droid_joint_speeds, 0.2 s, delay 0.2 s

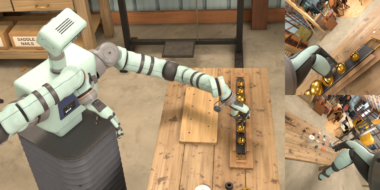R joints 125 75 -74 122 -121 106 -138, 436 -142 1179, 0 0 -100, 100 0 0, 81, tips 13 -10 103, 18 89 104, 3 90 105. L joints 51 49 -21 77 58 -93 74, 645 393 884, 1 0 -100, -88 -47 0, 0, tips 18 -37 67, 15 -40 105, 6 -37 62. Torso joints 214. Base. Camera 1244 -840 2123, -53 58 -61, 79 61 -11

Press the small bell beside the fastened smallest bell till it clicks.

[0.00, -0.01, 0.00, -0.01, 0.00, 0.01, 0.00, 0.00, 0.000, 0.000, 0.000, 0.000, 0.000, 0.000, 0.000, 0.000, 0.000, -0.06, -0.05, -0.04, -0.12, -0.13, 0.23, -0.09, 1.00, 0.000, 0.000, 0.000, 0.000, 0.000, 0.000, 0.000, 0.000, 0.000, 0.000, 0.000, 0.000, 0.00]
